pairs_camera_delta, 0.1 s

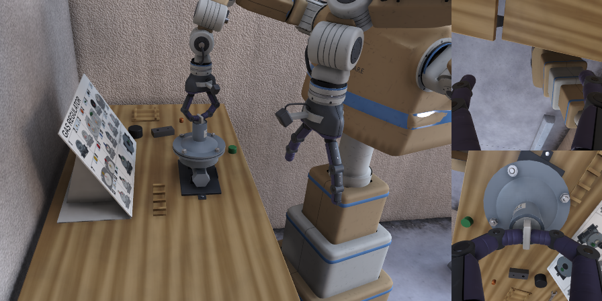R -77 -88 1188, -5 87 50, -84 23 -49, 4, tips 0 -11 129, 0 10 130. L 157 43 735, -5 87 49, -40 -47 78, 126, tips 0 75 146, 0 -74 147. Base. Camera 714, 5 -87 -49

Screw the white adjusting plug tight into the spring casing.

R: position x=+1 y=+1 z=-1 rotation rx=+1.5 ry=-22.3 rz=-12.8 grip=+7 thumb thumb_x=+0 thumb_y=-5 thumb_z=+0 index index_x=+0 index_y=+4 index_z=+0 | L: position x=+0 y=+0 z=+0 | base forward=+0 left=+0 turn_left=+0.0
